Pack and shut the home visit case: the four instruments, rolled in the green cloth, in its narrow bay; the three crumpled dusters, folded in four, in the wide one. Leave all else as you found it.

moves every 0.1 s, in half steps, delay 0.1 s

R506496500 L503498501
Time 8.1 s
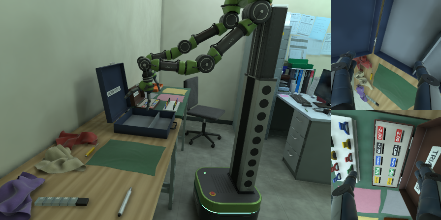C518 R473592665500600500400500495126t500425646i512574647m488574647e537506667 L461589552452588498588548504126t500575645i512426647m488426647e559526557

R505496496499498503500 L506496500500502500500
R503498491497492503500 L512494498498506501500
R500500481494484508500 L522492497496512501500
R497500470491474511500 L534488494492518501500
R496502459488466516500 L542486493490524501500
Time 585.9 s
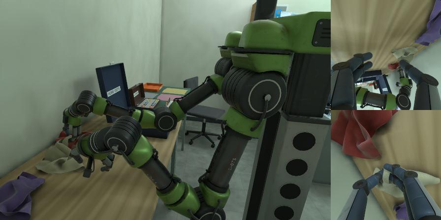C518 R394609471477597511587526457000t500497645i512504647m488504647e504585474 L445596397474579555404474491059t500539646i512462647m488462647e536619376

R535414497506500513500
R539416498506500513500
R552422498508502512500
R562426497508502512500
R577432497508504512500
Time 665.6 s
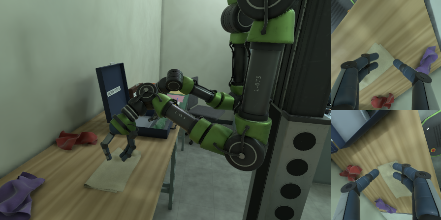C518 R482587491472596510579528445030t500476646i512523646m488523647e592565491 L462596409481598492419480445032t500525646i512476647m488476646e558566379

R505500528492508502500 L469532510505456488500
R507502527492508502500 L469534510505458490500
R507502527492508502500 L471534509505458490500
R507502527492510502500 L473536508508458491500
R507500527492510502500 L474538510508456491500
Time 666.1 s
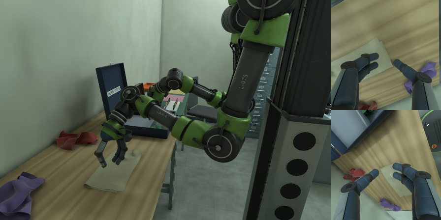C518 R483587496471596506575526439030t500476646i512523646m488523647e594564490 L455603411491599491438487423032t500525646i512476647m488476646e545565387

R505500528492510502500 L474540510508456493500
R505500528494508502500 L475542512509456495500
R505502528494508502500 L476542512510458497500
R505502530492508502500 L481542512510460497500
R507502527493508504500 L482542510508464498500
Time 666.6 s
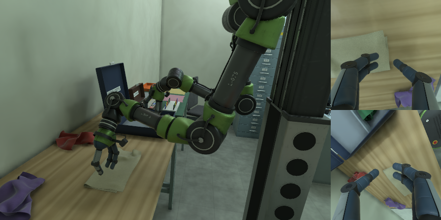C518 R484588502470596503570524433030t500476646i512523646m488523647e595564488 L450612413498600495463495407032t500525646i512476647m488476646e534562392

R507502527493508504500 L488540508508472498500
R507502527493508504500 L491538505504480499500
R506500525494508502500 L497532503504488501500
R505500523494508502500 L501528502
R504500518496506501500 L503520501
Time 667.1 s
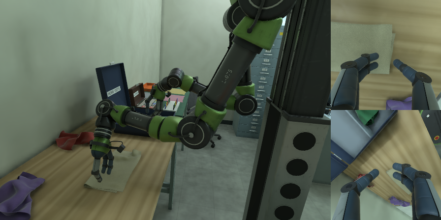C518 R484589508468595499566522428030t500476646i512523646m488523647e596564486 L447620415500600499482499402032t500525646i512476647m488476646e528560394

R504500511497504503500 L502514499500498500500
L502506499
hold
hold
hold
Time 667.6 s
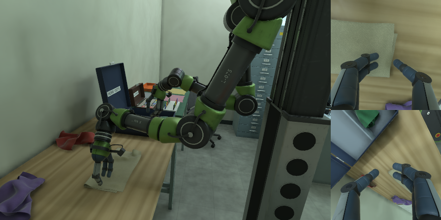C518 R485589510467594498564521426030t500476646i512523646m488523647e596564485 L447623415500600500484500401032t500525646i512476647m488476646e527560394

L502504499t500499500i500501500
L503508501t500491497i500507498m500506498
L503514501t500497500i500504500m500503500
L501518504t500493498i500506498m500506499
L501520504t500485495i500513496m500513497
L501522504t500499500i500501500m500501500
